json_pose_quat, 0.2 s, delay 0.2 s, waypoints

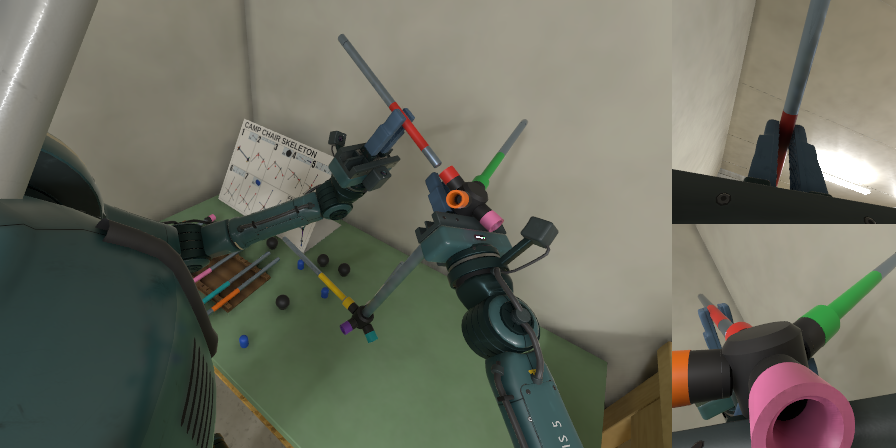R 520 -8 450, 53 79 31, 85 -47 -24, 18. L 497 71 525, 9 -47 88, -99 -1 10, 11. Base. Camera 121 -186 677, 57 55 -61, 74 -67 8
{"right": {"position": [0.520, -0.008, 0.450], "rotation": [0.472, -0.551, -0.209, -0.656], "gripper": 0.018}, "left": {"position": [0.497, 0.071, 0.525], "rotation": [0.692, 0.206, -0.134, 0.679], "gripper": 0.011}, "base": [0.000, 0.000, 0.000]}

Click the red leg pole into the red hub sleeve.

{"right": {"rotation": [0.476, -0.547, -0.211, -0.655], "gripper": 0.000}, "left": {"position": [0.496, 0.067, 0.524], "rotation": [0.691, 0.207, -0.133, 0.679], "gripper": 0.000}}
